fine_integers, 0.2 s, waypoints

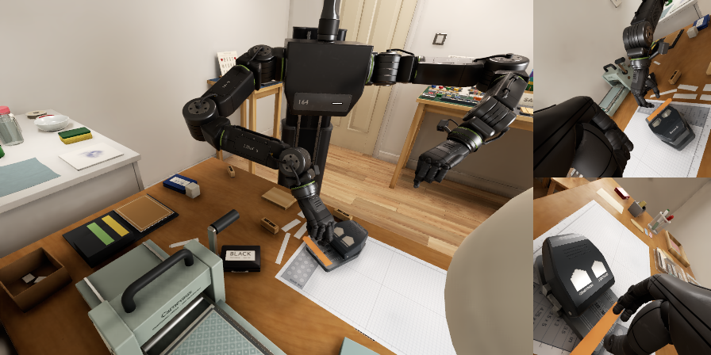R 529 -52 58, 1 -2 -100, 77 64 -1, 24, tips 13 21 105, 20 58 105, 5 57 105, -8 34 55, -18 33 50. L 496 176 204, 8 -18 -98, -41 89 -19, 0, tips 18 -37 67, 15 -41 105, 5 -37 63, -9 -34 55, -19 -32 50. Base. Camera 999 -198 520, -85 2 -53, 0 100 4
52884,-5180,5766,13277,28309,-301,2412,1265,2083,10453,1995,5776,10536,542,5734,10514,-792,3392,5522,-1830,3278,5012,49633,17557,20375,-6632,30146,-2935,0,1803,-3716,6745,1469,-4061,10479,517,-3673,6269,-865,-3405,5550,-1878,-3245,5007,0,0,0

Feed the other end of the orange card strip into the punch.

50676,-6070,5710,23277,21419,266,2405,1299,2103,10449,1994,5782,10534,543,5810,10527,-858,3398,5486,-1761,3377,4961,49653,17617,20361,-6503,30146,-2993,0,1888,-3809,6843,1430,-4137,10450,492,-3665,6305,-855,-3390,5641,-1911,-3250,5062,10,8,-1
